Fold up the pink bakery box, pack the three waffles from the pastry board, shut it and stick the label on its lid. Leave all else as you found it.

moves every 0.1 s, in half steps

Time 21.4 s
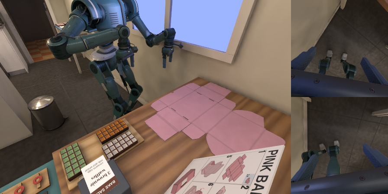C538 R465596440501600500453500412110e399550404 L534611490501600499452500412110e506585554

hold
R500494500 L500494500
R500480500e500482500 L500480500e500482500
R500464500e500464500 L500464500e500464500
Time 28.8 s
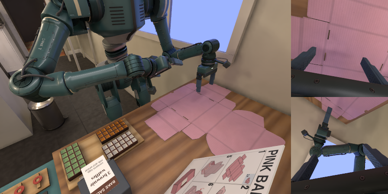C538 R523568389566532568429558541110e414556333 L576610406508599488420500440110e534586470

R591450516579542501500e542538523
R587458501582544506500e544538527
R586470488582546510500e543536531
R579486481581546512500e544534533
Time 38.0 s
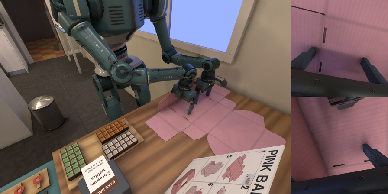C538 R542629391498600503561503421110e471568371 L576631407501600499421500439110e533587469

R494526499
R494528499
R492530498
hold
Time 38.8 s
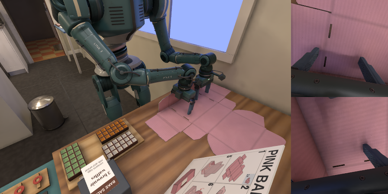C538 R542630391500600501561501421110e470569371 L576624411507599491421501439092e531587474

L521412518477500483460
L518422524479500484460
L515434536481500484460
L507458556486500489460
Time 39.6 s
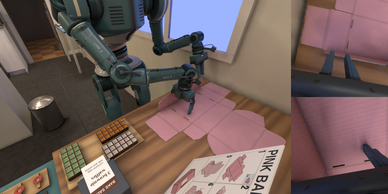C538 R542630391500600501561501421110e470568371 L578606437523593471421501439020e520584501

L502542553
R492530498 L505570527
L511584504
L529564479504500503500
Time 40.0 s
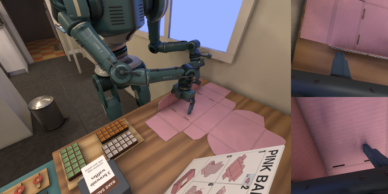C538 R542630391500600501561501421110e470568371 L579621441522593471421500439000e512582507

L543534456506500503500
L539512436506500503500
L521502425e537518436
L498494418
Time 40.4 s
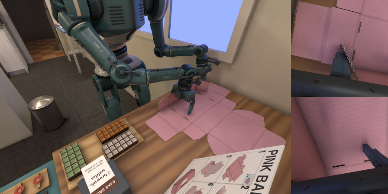C538 R542630391500600501561501421109e470568371 L585622427521594474421501439000e522586496

L475490418
L459492431
L447496449
L440500476
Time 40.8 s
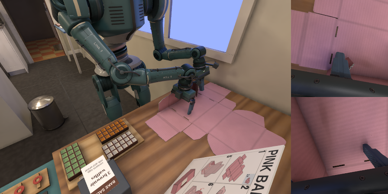C538 R542630391500600501561501421109e470568371 L575620414521594473421501439000e520588486

L441502501
L452504515
L468504516
L491504504
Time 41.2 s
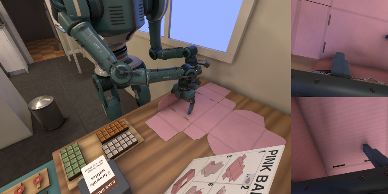C538 R542630391500600501561501421110e470568371 L566620417522594473421501439000e512588491

L509508494502500502520
L541508477509500508500
L572506465514500511540
L585504460516500513540
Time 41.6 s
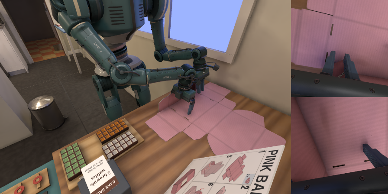C538 R542630391500600501561501421109e470568371 L576621412516597480421501439026e521589482

L589504464516500513534
L590502467514500513500
L590504469512500513500
L589508471508500514500
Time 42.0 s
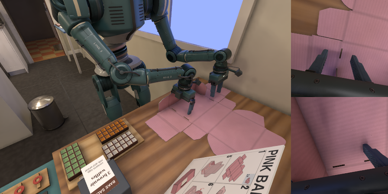C538 R542630391500600501561501421110e470568371 L595621405506599490421499439056e540584466

L589512471501500515500
L589514471499502514500
L585514474499502514500
L552510484500500508500
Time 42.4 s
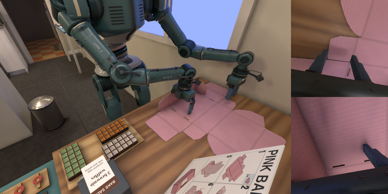C538 R542630391500600501561501421109e470568371 L613623399495599490421490440056e556571453

L520506494
hold
hold
hold
hold
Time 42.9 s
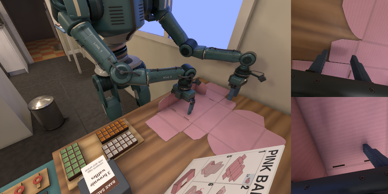C538 R542630391500600501561501421109e470568371 L614623399496599490421490439056e558569451

L502506498
L504510499
hold
hold
L505504497
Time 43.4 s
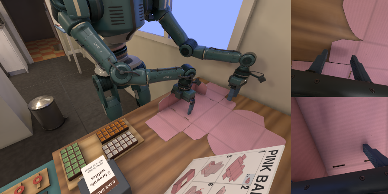C538 R542630391500600501561501421109e470568371 L614624399496599490421490439056e558569451

hold
L502508498
L502524502
L503540505500498502500
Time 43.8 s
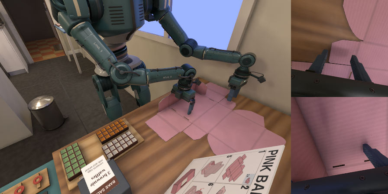C538 R542630391500600501561501421110e470568371 L614625399496599490421490439056e558569451

L504542501
L501534496500498500500
L492522490
L484514487
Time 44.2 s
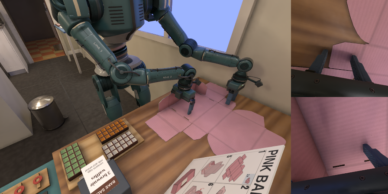C538 R542630391500600501561501421110e470568371 L614631399497599490422491438057e557570451

L483508484
L486500487
L495488493
L495476493
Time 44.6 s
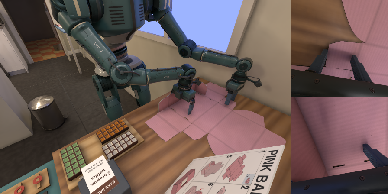C538 R542630391500600501561501421109e470568371 L612629398497599490422491438057e556571451

L492470490
L490470488
L487474485
L488480487
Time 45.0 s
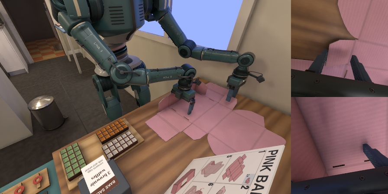C538 R542630391500600501561501421109e470568371 L611622397497599490422491438057e556571451

L506494501
L527514518
L529544520
L515562509
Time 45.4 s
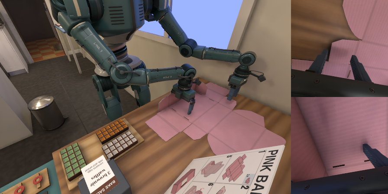C538 R542630391500600501561501421109e470568371 L614625399496599490422490438056e557570451

L497544493
L487514485
L487494485
L490482488
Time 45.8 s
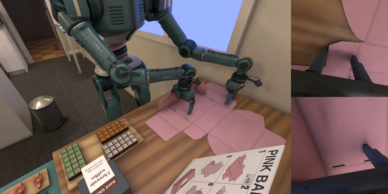C538 R542630391500600501561501421109e470568371 L612629398496599490422490438056e556571451

L489478486
L483478482
L478480477
L472482474
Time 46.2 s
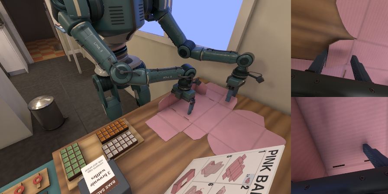C538 R542630391500600501561501421110e470568371 L610622396497599490422492438057e555571451

L465486469
L465492469499502504486
L481504472504502499500
L500514480508500491460
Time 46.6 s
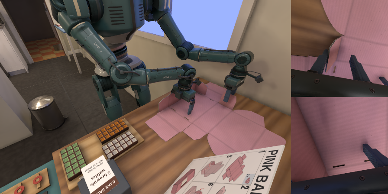C538 R542630391500600501561501421110e470568371 L604619391497600491422492438052e553572448

L511516486508500489465
L513520486505500493500
R490532500 L511520488
hold
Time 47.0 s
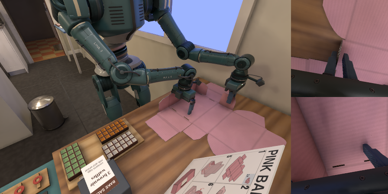C538 R543630391500600501561501421109e470568371 L606622389504600496422501438012e553571446

L504502499
hold
hold
hold
L502504498502500500497
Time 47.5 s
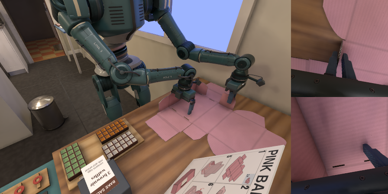C538 R543630391501600501561500421110e470568371 L606621389504600496422500438012e553571446

hold
hold
L502504498500500500497
hold
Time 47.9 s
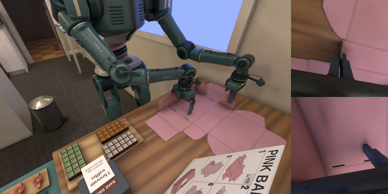C538 R543630391501600501561500421110e470568371 L605621388504600496422500438003e553571446

hold
L498498508502500498497
L486488520507498497500
L473480531511496496500
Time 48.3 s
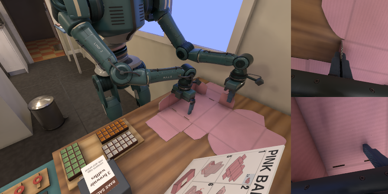C538 R543630391501600501562500421109e470568371 L605620390506600497422503437002e552573448

L462482535513494498507
L456488536513494505500
R491532494 L456496536511492506500
L457504534505490505500e467524522
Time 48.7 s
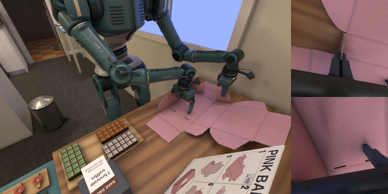C538 R542630391500600501562500421109e470569371 L598617398511599502428510432003e547578454

L456518536503488505500
L459528533496490501500
R491532494 L464536526487492495500
L471542521479492492500
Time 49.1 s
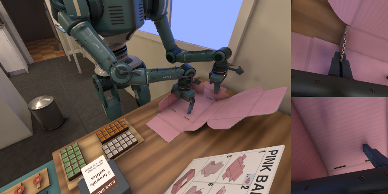C538 R542630392501600501562500421109e470568371 L592617404517598497434510425002e538584462

L475544513475490491500
L480548510473490491500
L482550507475492493500
L487554504482494497507
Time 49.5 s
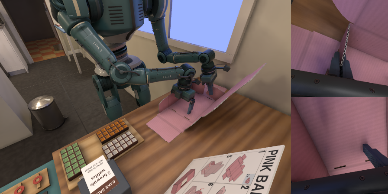C538 R542630392501600501562500421110e470568371 L588622408531593481439504420004e526589474

L492560498491498502500
L497562495
L498554491
L498544491
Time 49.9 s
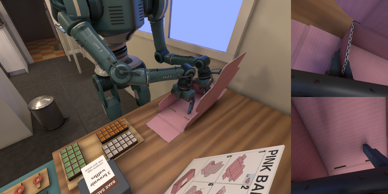C538 R542630391501600501562500421110e470568371 L587629408532592479441502420003e522589477

L498530491499500504507
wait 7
L495534493
L495538493
L493540495499502506500
L493542495
L493544495
hold
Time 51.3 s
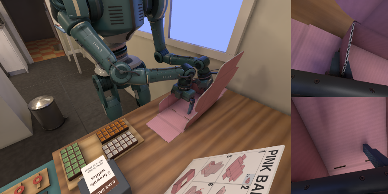C538 R542630391501600501562500421110e470568371 L587630408533592478441502419003e522589477

hold
L501522496505502507500
L507502495511502508500
L509492494518502514500
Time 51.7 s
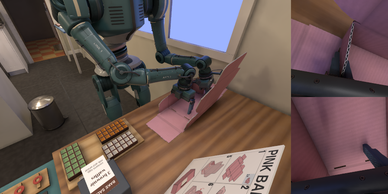C538 R542630391501600501561500421109e470569371 L587629408529594483440504420003e524589476

L512486492521504516500
L514482491521506516500
L516478489520508514500
L519472487516510511500
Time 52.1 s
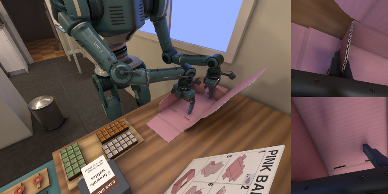C538 R543630391501600501561500421110e470568371 L589626407515599498435508424003e534586466

L523476484512510511513
L529476477508508510500
L528476471506506509500
L536474462507504507500
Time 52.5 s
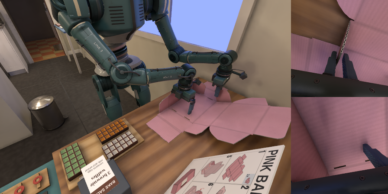C538 R543630391501600501561500421110e470568371 L595619402507600504430508429016e543581457

L541472459505504507500
L526484470
L511498488
hold
hold
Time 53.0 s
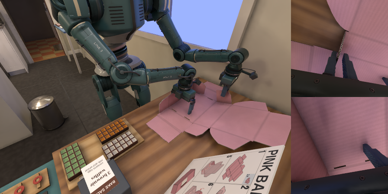C538 R543630391501600501561500421110e470568371 L600616397505600505429507430016e549576450

L520516481501504506500
L533526468502508511497
L523520474500508508500
L508510489
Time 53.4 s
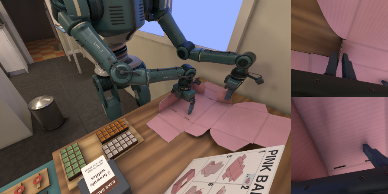C538 R543630391501600501561500421110e470568371 L604619393500600505426504433013e553571445

L503506496500500500497
hold
L502504498500500500497
hold
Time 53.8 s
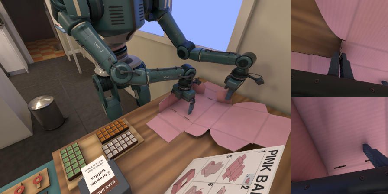C538 R543630391501600501561500421110e470568371 L604619393500600505426504433003e553571445

L504504499500500502497
L502502500
L490494510503496496500
L477486524505494495507
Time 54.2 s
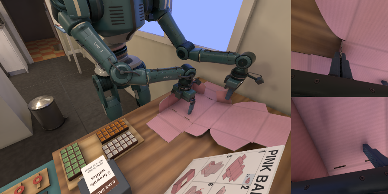C538 R543630391501600501562500421109e470568371 L603619393502600504427504432002e551572446

L465484534508492500500
L463488533510490502500
L463498533506490501500
L463506533504490501500
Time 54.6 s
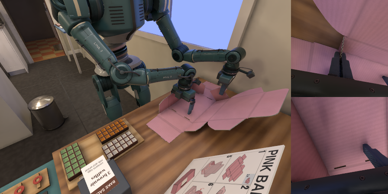C538 R543630391501600501562500421109e470568371 L596615400505600506432508427003e546578453

L463516532498490498500
L466524528495492493500
L469530524490492488500
L474534519483492482500
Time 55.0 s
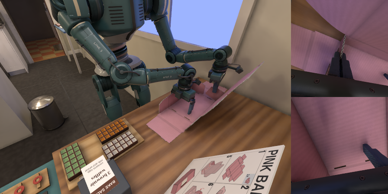C538 R543630391501600501562500421110e470568371 L590616406513599498439507421003e537584462

L478540516481494482500
L481544515481496482500
L484548511483496484500
L489554506488496489507
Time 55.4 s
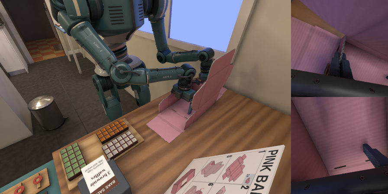C538 R543630391501600501562500421110e470568371 L586620409529594481444501417003e524589475

L494558501495498495500
L496566501502500500507
L500562500
L500556500
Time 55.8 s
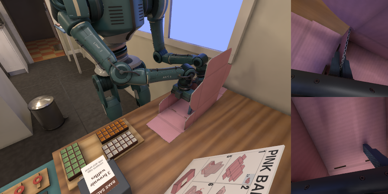C538 R543630391501600501562500421110e470568371 L585628409533592477445499417003e520589478

L502546500
L502536498
hold
hold
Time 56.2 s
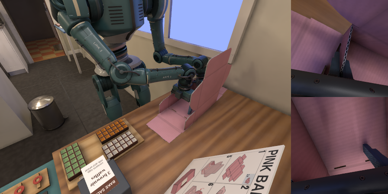C538 R543630391501600501562500421110e470568371 L585630409531593479445500417003e520589478

hold
hold
L500534500
L500536500
L500540502
L498540502
L498540502
L498540502
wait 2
R485496491502492509500 L498542502
